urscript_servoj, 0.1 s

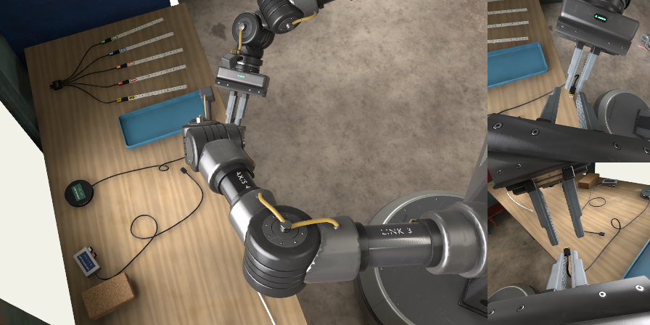R joints 87 -3 -105 46 -27 45 -113, 635 156 88, -13 82 -55, 99 16 0, 9. L joints 107 38 -119 87 -35 27 -103, 635 190 115, 16 -59 -79, -96 -26 0, 28. Torso joints 637. Camera 281 689 1145, 24 -38 -89, -89 -45 -5
servoj([1.5259, -0.0600, -1.8364, 0.7987, -0.4626, 0.7782, -1.9793]) # right
rq_move(235) # right
servoj([1.8693, 0.6595, -2.0749, 1.5237, -0.6058, 0.4754, -1.7893]) # left
rq_move(190) # left
set_torso([0.637])

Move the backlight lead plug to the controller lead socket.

servoj([1.5261, -0.0603, -1.8366, 0.7976, -0.4628, 0.7789, -1.9792]) # right
rq_move(255) # right
servoj([1.8420, 0.7420, -2.0389, 1.5770, -0.5716, 0.3653, -1.6932]) # left
